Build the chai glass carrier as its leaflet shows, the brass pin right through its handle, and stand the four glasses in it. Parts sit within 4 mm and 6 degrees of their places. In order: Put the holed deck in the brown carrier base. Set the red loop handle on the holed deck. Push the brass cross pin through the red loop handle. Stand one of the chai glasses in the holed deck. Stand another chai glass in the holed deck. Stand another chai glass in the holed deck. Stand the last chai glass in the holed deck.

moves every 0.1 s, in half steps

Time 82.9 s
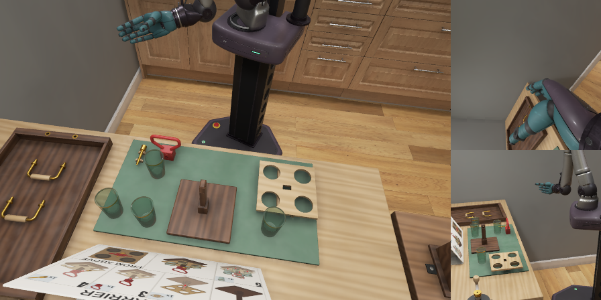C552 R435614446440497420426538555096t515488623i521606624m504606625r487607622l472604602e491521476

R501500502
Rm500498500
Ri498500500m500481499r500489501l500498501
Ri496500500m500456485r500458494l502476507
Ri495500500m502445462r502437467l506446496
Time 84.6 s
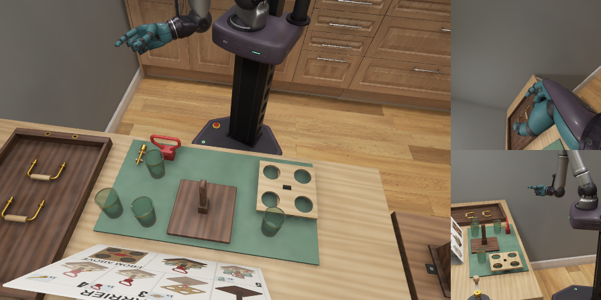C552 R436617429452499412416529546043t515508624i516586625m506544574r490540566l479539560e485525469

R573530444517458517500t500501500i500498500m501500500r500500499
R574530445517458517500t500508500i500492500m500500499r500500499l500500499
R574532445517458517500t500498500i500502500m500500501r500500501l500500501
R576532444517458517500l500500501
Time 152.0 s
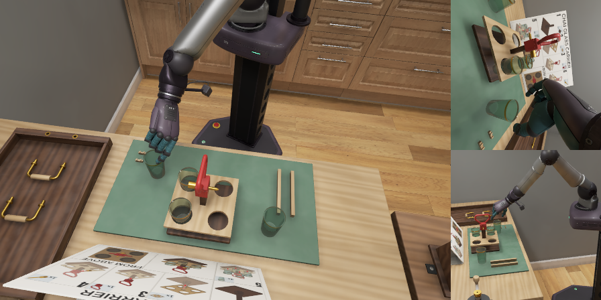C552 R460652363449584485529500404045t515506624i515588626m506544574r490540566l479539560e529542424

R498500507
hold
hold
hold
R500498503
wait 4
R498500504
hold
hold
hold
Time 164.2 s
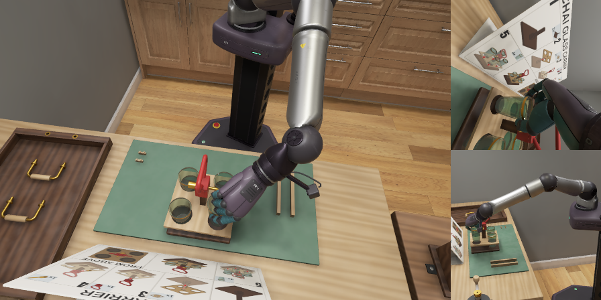C552 R504647319448581528452500412031t515515624i515577625m506545563r490542556l478542551e553570412

hold
hold
hold
R500508503500500497500
R498520504
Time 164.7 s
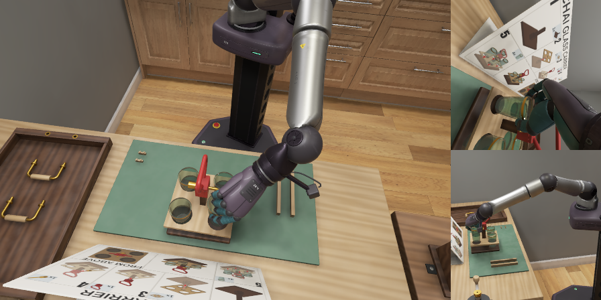C552 R504648319449581528452501412031t515515624i515577625m506545563r490542556l478542551e553570412

R497536502
R497546502
R500550503
R500548503
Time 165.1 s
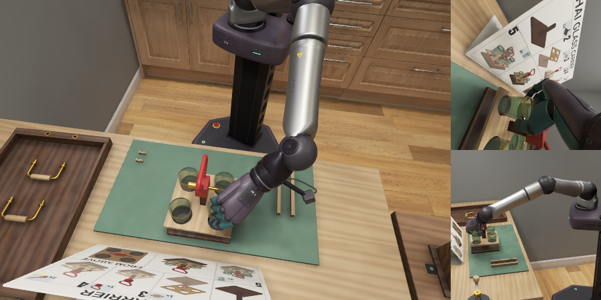C552 R504655319450581529452501412031t515515624i515577625m506545563r489542556l478542551e553574410

R500540503t500515498r500501500
R500530503t500511499i502488499
R498518504t500504500i501496500r500500499
R498510504t500499500i500501500r500499500
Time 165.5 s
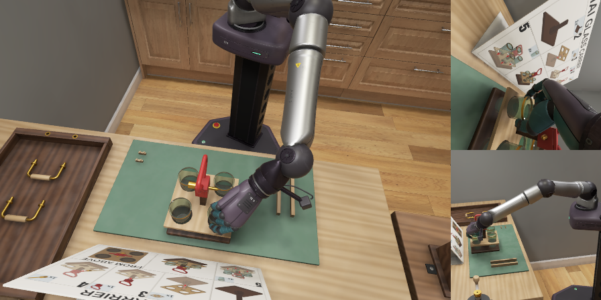C552 R504661319449581529452501412032t515514624i516578626m506545563r490543556l478542551e553578409

Rt500497500i499503500
Rt500496500i499505500
Rt501493500i500508500m500499505r500499502l500498504
Rt501494500m500498507r500499506l500499503
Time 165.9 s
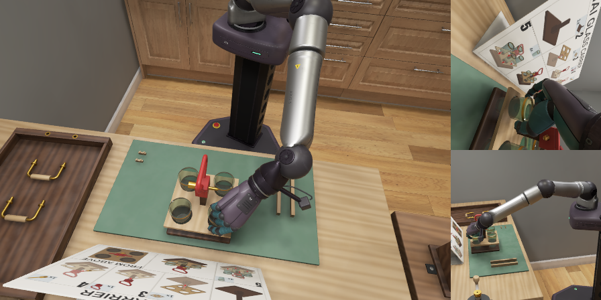C552 R504662319449581529452501412037t515511624i515582626m506545563r490542556l478542551e553579409

Rt500497500i500503500m500499509r500499505l501498506
Rm500500506l501499502
R501484502t500501500m500501504r500500502l500500502
R503462500r500500502l500500502
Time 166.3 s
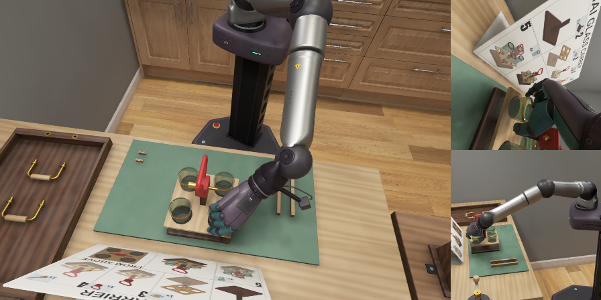C552 R504661319449581529452501412043t515507624i515586626m506543573r490541562l478540556e553578409

R517434493t500490500i500511500
R539412482m500500501r500500502
R557402470r500500502l501500502
R570400463r500500502
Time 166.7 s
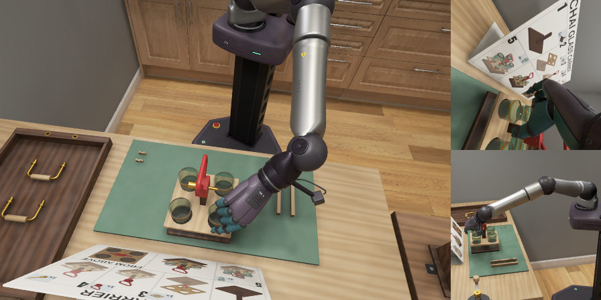C552 R509649316449581528452501412058t515498625i515597626m506544574r490541564l478540558e553574410

R565416467
R551438475l500499501
R532462486
R515478494
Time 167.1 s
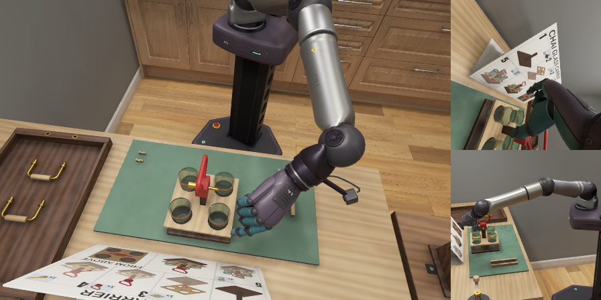C552 R518638310449581529452501412058t515497624i515597626m506544574r490541565l478539560e552577409

Rr500500501
hold
hold
hold
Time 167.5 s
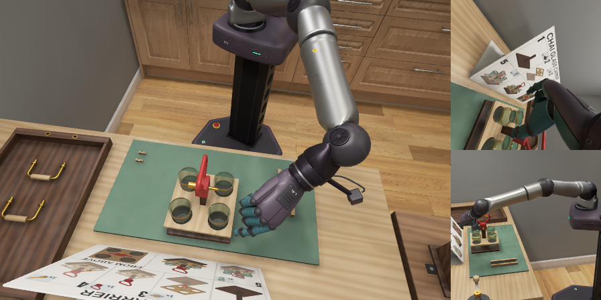C552 R519637310450581529452501412058t515497624i515597626m506544574r490541566l478539560e551577409

hold
hold
hold
hold
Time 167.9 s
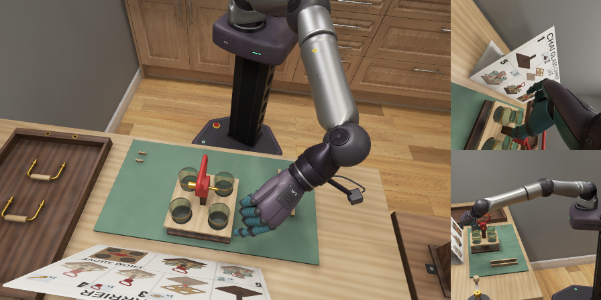C552 R519637310449581529452501412058t515497624i515597626m506544574r490541566l478539560e551577409

hold
hold
hold
hold
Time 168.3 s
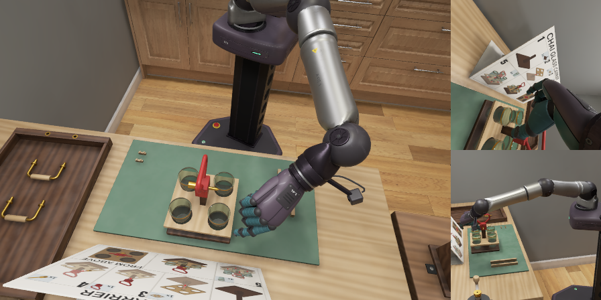C552 R519637310449581529452501412058t515497624i515597626m506544574r490541566l478539560e551577409

done
